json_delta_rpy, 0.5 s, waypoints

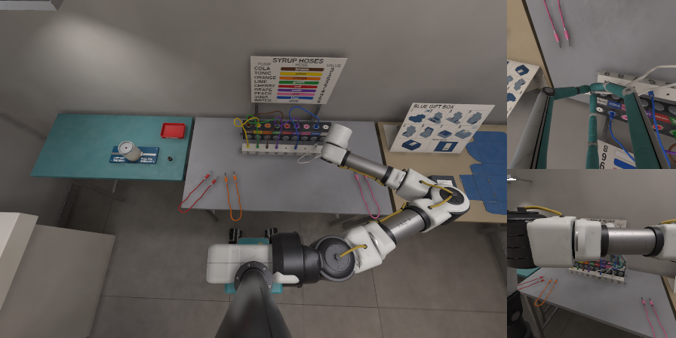R 520 -417 221, 28 -33 -90, 50 85 -16, 7, tips 0 -8 198, 8 -2 198, -10 10 200. Base. Head 0 68. Camera 31 -12 1169, 37 1 -93, 0 -100 -1

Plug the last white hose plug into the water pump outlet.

{"arm": {"position": {"x": -23.5, "y": 8.8, "z": -131.0}, "rotation": {"roll": -19.9, "pitch": 26.9, "yaw": 17.2}, "grip": 0.00, "thumb": {"thumb_x": 0.0, "thumb_y": 6.6, "thumb_z": -2.2}, "index": {"index_x": -13.3, "index_y": -1.3, "index_z": -4.3}, "middle": {"middle_x": 12.8, "middle_y": -12.2, "middle_z": -6.1}}, "base": {"forward": 0.1, "left": 0.0, "turn_left": 0.0}}
